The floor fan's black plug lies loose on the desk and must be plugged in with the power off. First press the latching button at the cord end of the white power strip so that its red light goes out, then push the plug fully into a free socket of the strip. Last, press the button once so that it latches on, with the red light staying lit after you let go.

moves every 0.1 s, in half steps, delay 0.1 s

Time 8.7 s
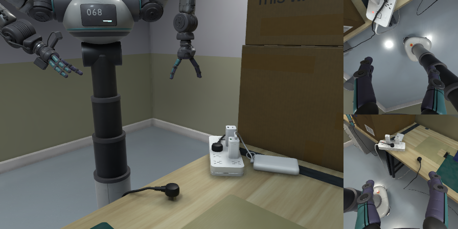C516 R432522433580560491499487401083t500450596i508549597m492549597e360456442 L511532480500600500403500475083t500550596i508451597m492451597e512434481

hold
R500502500 L500502500
R500512500e500512500 L500512500e500512500
R500522500e500524500 L500524500e499524502
R500534500e499534502 L500534500e499534502
R500542500e501542498 L500542500e501542498
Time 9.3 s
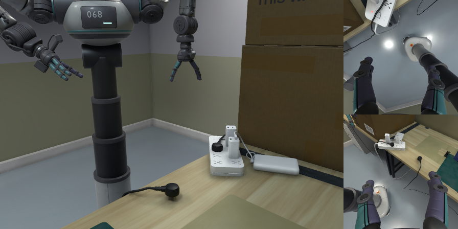C516 R432525432580560491499487401083t500450596i508549597m492549597e361459442 L511535480500600500403500475083t500550596i508451597m492451597e512437481

R500552500e503548495 L500552500e506552494
R500552500e502548497 L500550500e505552496
R499548502e501546498 L500546500e504548498
R499540502e500540500 L499540502e500542500
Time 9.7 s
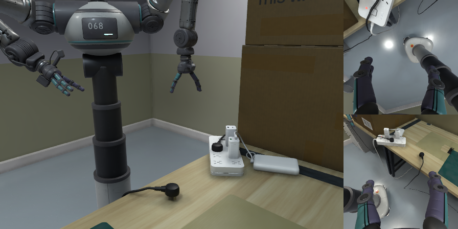C516 R432535432580560491499487401083t500450596i508549597m492549597e361468441 L511545480500600500403500475083t500550596i508451597m492451597e513447480

R499538502e500540500 L499540502e500540500
R500538500e499540502 L499538502e499538502
R500540500e500542500 L500540500e500540500
R500538500e500540500 L500538500e499540502
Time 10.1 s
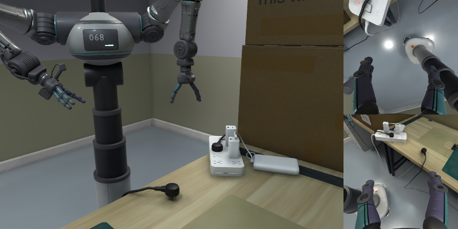C516 R432544432580560491499487401083t500450596i508549597m492549597e361477441 L511554480500600500403500475083t500550596i508451597m492451597e513456480

R500540500e500540500 L500540500e500540500
R500542500e501542498 L500542500e500542500
R500542500e500542500 L500542500e500542500
R500540500e499542502 L500540500e499540502
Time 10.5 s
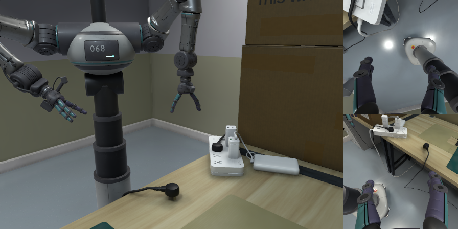C516 R432553432580560491499487401083t500450596i508549597m492549597e361486441 L511563480500600500403500475083t500550596i508451597m492451597e513465480

R501540503e499542502 L499540502e499540502
R501542503e500542500 L499542502e500542500
R500542500e500542500 L502542501e500542500
R500540500e500540500 L500540500e498540499
